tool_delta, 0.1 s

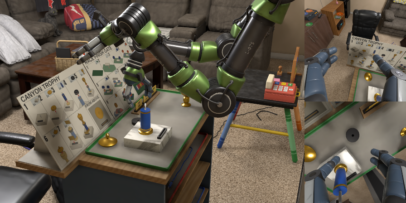R -58 673 1519, 17 97 15, 72 -23 66, 74, tips 0 -46 145, 12 45 147, -12 44 147. L -220 386 1240, -80 57 17, 20 0 98, 87, tips 0 53 146, 12 -51 147, -12 -52 147. Base. Camera 1614, 0 41 91, 100 1 0

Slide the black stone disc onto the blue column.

R531504559519500505499t500500500i500501500m500500500 L500499500500500500501t500500500i500500500m500500500 B500500500
